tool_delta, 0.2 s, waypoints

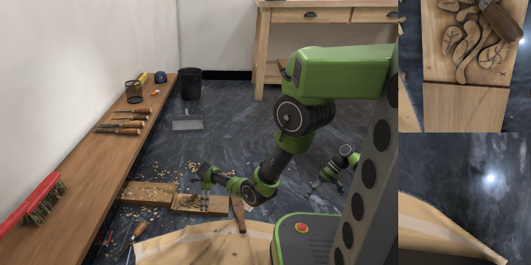R 567 915 1016, 0 100 0, 99 0 16, 126, tips 0 -86 139, 12 85 140, -12 85 140. L 17 1024 1124, -5 100 0, 13 0 99, 126, tips 0 81 142, 12 -80 143, -12 -80 143. Camera 1090, -1 49 87, 100 2 0

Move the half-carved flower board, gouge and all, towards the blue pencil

R500500500t500500500i500500500m500500500 L517500531500496499500t500500500i500501499m500500500
